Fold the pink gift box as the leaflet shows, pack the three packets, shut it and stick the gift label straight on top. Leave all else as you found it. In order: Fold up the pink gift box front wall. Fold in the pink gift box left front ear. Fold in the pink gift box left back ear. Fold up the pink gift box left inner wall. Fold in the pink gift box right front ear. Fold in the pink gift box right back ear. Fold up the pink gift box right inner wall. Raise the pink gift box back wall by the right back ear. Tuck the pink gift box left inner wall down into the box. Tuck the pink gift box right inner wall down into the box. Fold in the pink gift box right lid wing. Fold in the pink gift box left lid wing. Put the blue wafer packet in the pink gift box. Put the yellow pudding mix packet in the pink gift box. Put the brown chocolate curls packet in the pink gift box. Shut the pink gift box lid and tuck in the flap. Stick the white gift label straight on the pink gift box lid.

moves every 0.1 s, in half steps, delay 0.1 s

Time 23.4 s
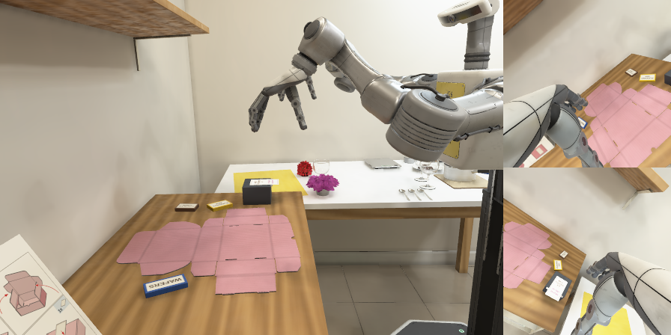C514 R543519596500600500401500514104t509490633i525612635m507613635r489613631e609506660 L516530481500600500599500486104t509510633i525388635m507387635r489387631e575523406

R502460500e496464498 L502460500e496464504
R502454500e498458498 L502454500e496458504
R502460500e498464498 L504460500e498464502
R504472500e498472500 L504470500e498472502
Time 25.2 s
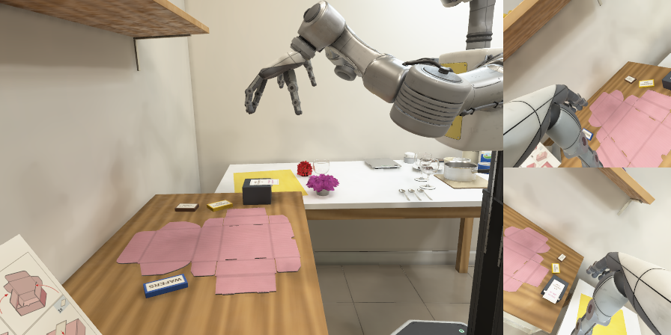C514 R543508596500600500401500514104t509490633i525612635m507613635r489613631e609493661 L513521483491600497596508474104t509510633i525388635m507387635r489387631e576514406

L480516522485538531500e504538502
L480516526481542538500e506542501
L480514528476546544500e510548499
L487512531470550551500e512556501
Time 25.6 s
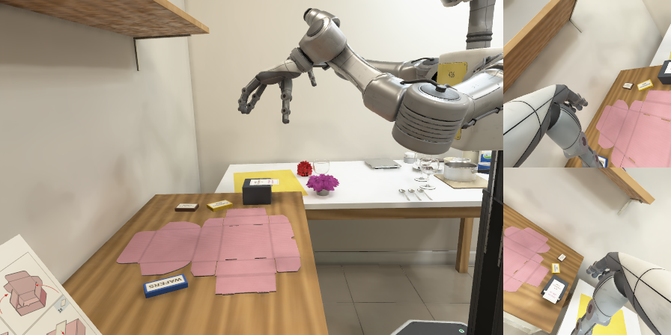C514 R543508596500600500401500514104t509490633i525612635m507613635r489613631e609493661 L508524486472595491585521451104t509510633i525388635m507387635r489387631e577521405

L491508535467552555500e514560503
L499502538464552564500e520562500
L508496541458550572500e524564498
L518484543455548580500e528566497
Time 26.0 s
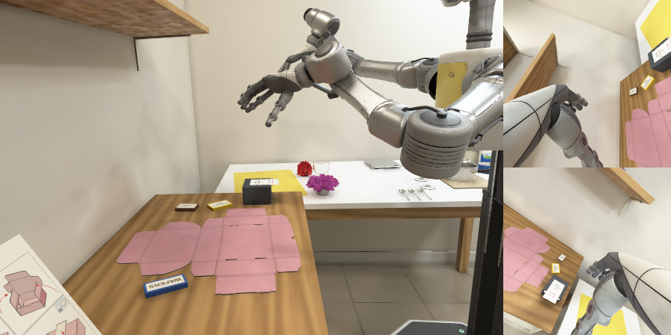C514 R542508596500600500401500514104t509490633i525612635m507613635r489613631e609493661 L503525494430570489544531416104t509510633i525388635m507387635r489387631e580533405

L525466536452544589500e532564499
L535446527449538599500e536564499
L542424516448528609500e536560499
L551410503444516619500e538556499
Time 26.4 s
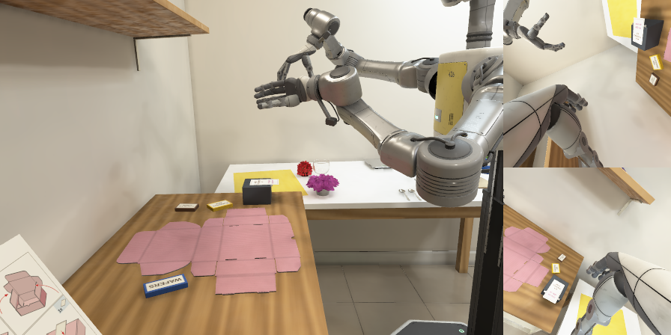C514 R543508596500600500401500514104t509490633i525612635m507613635r489613631e609493661 L506516503401512502499510401104t509510633i525388635m507387635r489387631e587546404

L562408494441506626500e540554498
L578420491437496630500e542554498
L592444496434488632500e544552500
L605474505430484633500
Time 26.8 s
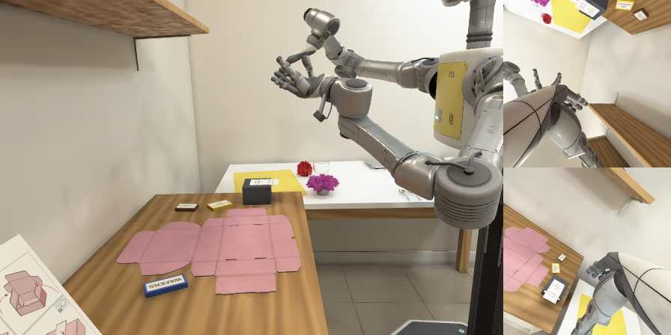C514 R543508596500600500401500514104t509490633i525612635m507613635r489613631e609493661 L520495504427435522505464407104t509510633i525388635m506387635r489387631e596556403

L608510514426482633500
L604548523421482630500e551552503
L601584533417484630500e548540500
L604616545413492628500e542534502
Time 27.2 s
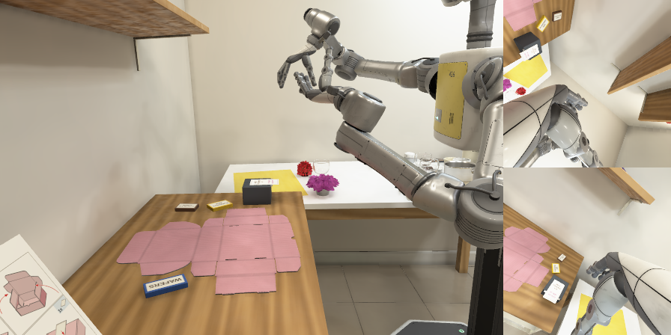C514 R543508596500600500401500514104t509490633i525612635m507613635r489613631e609493661 L545495508498421561560450438104t509510633i525388635m506387635r489387631e606565402

L606642557412506618500e527528508
L604650563415518600500e505514510
L598646558417524586500e483502512
L582638543422526575500e471492511
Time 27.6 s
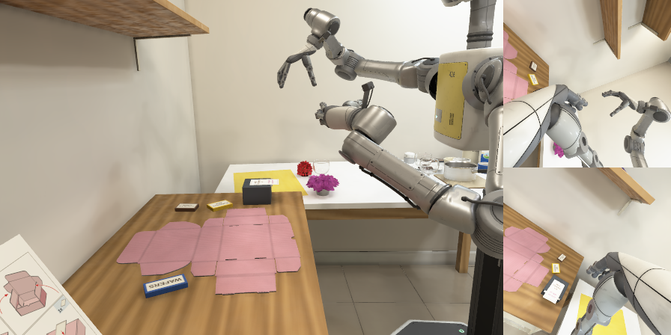C514 R543508596500600500401500514104t509490633i525612635m507613635r489613631e609493661 L569527521541491591589485458104t509510633i525388635m506387635r489387631e613571402

L560632523426522567500e467484509
L536620503429518563500e465482509
L515606489433514558500e465484509
L498590478439510554500e465484511
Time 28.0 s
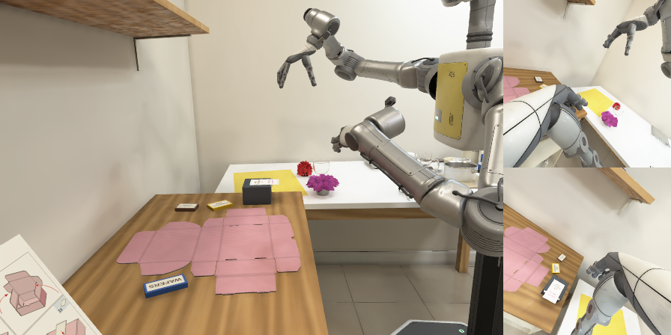C514 R542508596500600500401500514104t509490633i525612635m507613635r489613631e609493661 L582558526542557570585503447104t509510633i525388635m506387635r489387631e609569404

L485574471446506549500e471486509
L477556466452502542500e475488508
L473542466457500538500e477490508
L473530468465498533500e481490508
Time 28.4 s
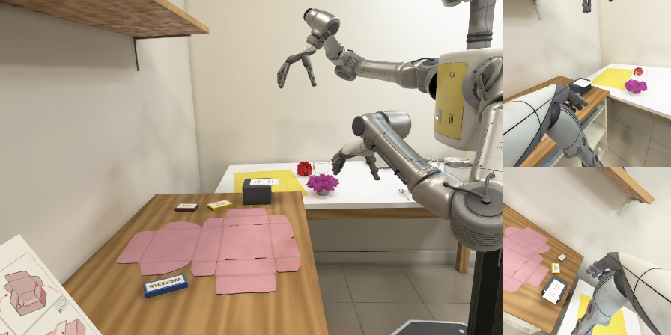C514 R542508596500600500401500514104t509490633i525612635m507613635r489613631e609493661 L579575520521588542580509441104t509510633i525388635m506387635r489387631e604567405

L473520470470498529500e484492505
L478512474474496524500e485494507
L482506480480496520500e487496507
L486502483485498515500e490496505
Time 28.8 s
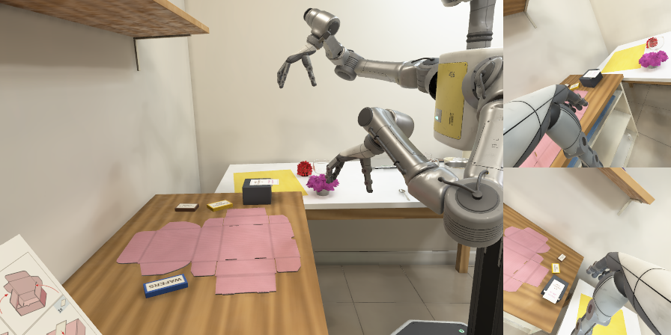C514 R543508596500600500401500514104t509490633i525612635m507613635r489613631e609493661 L571582512497599516579513439104t509510633i525388635m506387635r489387631e601565406

L493500489491498509500e494498503
L497500494
L500500498498500502500
hold
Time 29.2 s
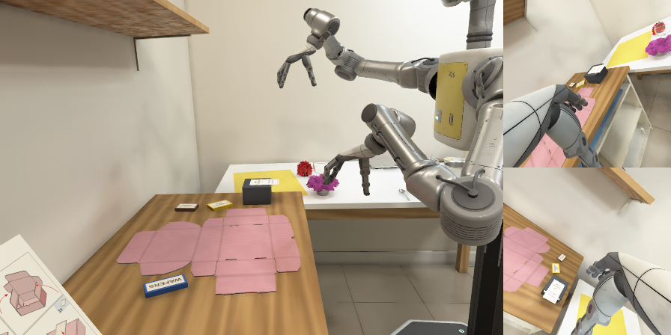C514 R543508596500600500401500514104t509490633i525612635m507613635r489613631e609493661 L569583509489599509579514440104t509510633i525388635m506387635r489387631e600565407

hold
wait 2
L504498500
L504496500
hold
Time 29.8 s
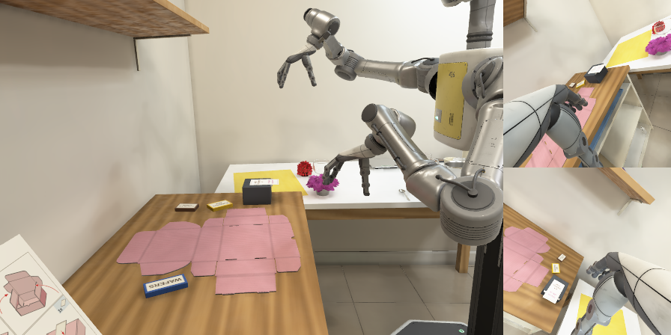C514 R543508596500600500401500514104t509490633i525612635m507613635r489613631e609493661 L569583509489599509578514439104t509510633i525388635m506387635r489387631e600565407

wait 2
R504498498
R505504491496500498500
R508512481488498497500e502510504
R513522467477496494500e505516506
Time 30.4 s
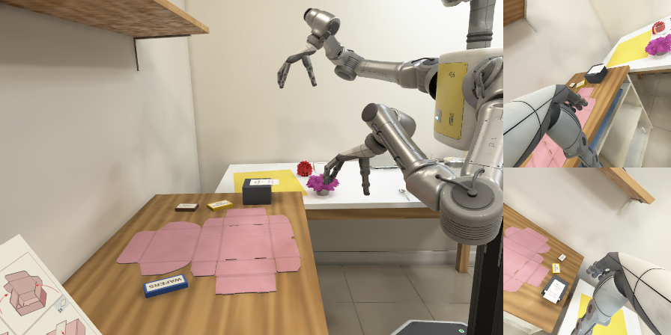C514 R543509596501600499401501514104t509490633i525612635m507613635r489613631e609494661 L569583509489599509578514439104t509510633i525388635m506387635r489387631e600565407

R522530454469496491500e507520507
R531534439459498486500e509526509
R540536426446502479500e513534513
R549530415435504472500e517536515
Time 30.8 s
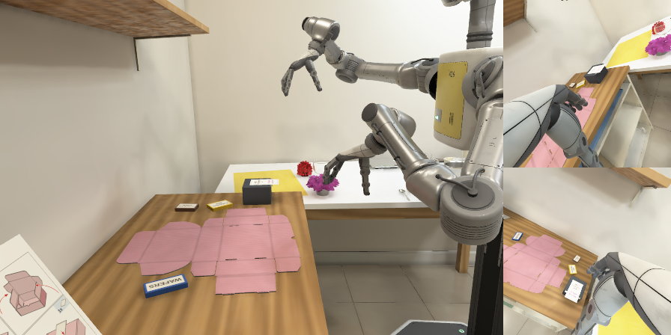C514 R547515585508597478401510510104t509490633i525612635m507613635r489613631e610497662 L569583509489599509578514439104t509510633i525388635m506387635r489387631e600565407

R556518411425510465500e524540518
R558502410415518453500e528546522
R555482417406526440500e530546519
R542462430401534429500e532550517 L504500500
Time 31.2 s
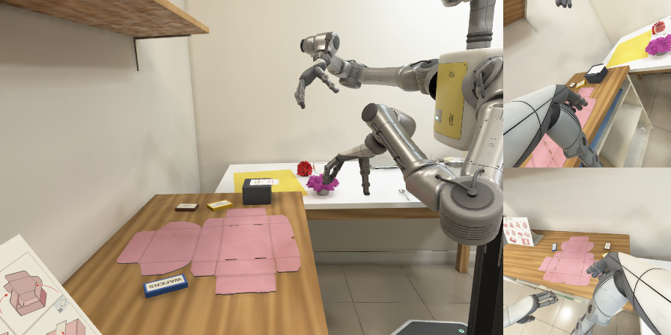C514 R559518565526569432408539504104t509490633i525612635m507613635r489613631e615505666 L569582509489599509578514439104t509510633i525388635m506387635r489387631e599565407

R519440448398542417500e534554517
R489422467395548403500e527554512
R455410486392550393500e514552503
R422412505391548385500e499554494
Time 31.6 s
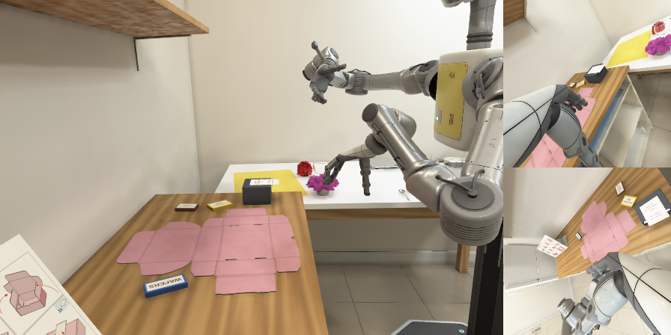C514 R562503552517489402444581481104t509490633i525612635m506613635r489613631e621514669 L569583509489599509578514439104t509510633i525388635m506387635r489387631e600565407

R396432523390546375500e487558485
R379472539396544367500e480558480
R374524547399540360500e480558478
R382576547403538358500
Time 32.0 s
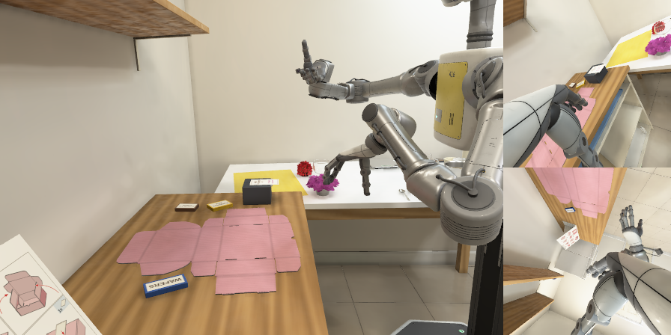C514 R539487557449439439503569428104t509490633i525612635m506613635r489613631e620524667 L569583509489599509578514439104t509510633i525388635m506387635r489387631e600565407

R403626541413538359500 L502498500
R432660530423538362500e488552477
R466678521436536369500e492548479
R499682514449536376500e494544480
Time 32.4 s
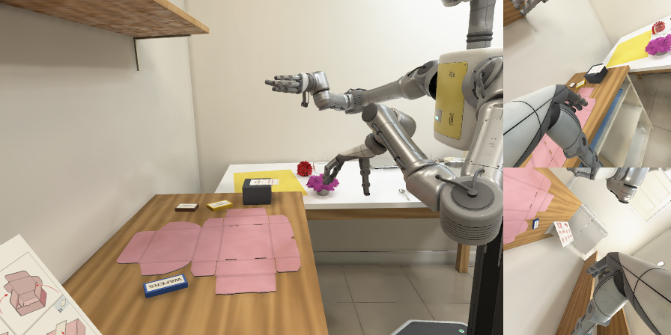C514 R515513568401499486514497401104t509490633i525612635m506613635r489613631e617535663 L569583509489599509578514439104t509510633i525388635m506387635r489387631e600565407

R531674507460534387500e499540484
R556662501471530396500e501536484
R572642496479524405500e501532486
R581620491486518415500e501526488
